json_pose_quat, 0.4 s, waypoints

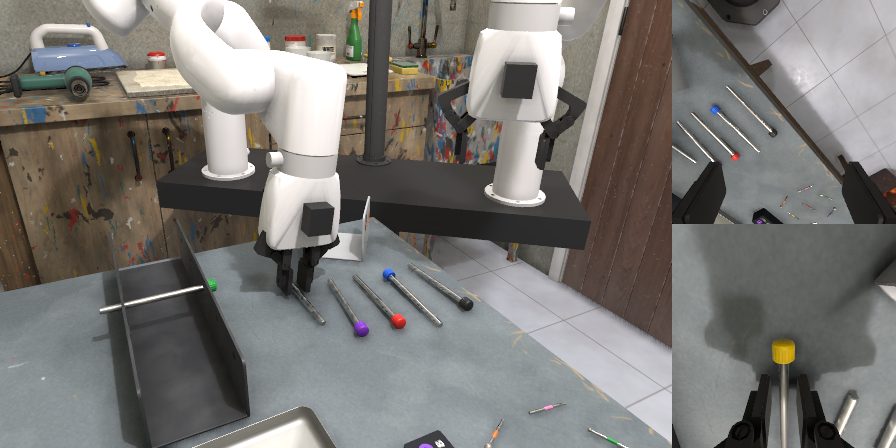R 553 -19 29, 8 -10 -99, -65 75 -13, 21. L 479 236 197, 0 0 -100, 0 100 0, 89. Camera 1121 154 389, -88 -18 -43, -21 98 1
{"right": {"position": [0.553, -0.019, 0.029], "rotation": [0.021, -0.347, 0.936, -0.060], "gripper": 0.021}, "left": {"position": [0.479, 0.236, 0.197], "rotation": [0.000, 0.000, -1.000, 0.000], "gripper": 0.089}}

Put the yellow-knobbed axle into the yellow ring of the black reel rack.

{"right": {"position": [0.553, -0.019, 0.034], "gripper": 0.000}}
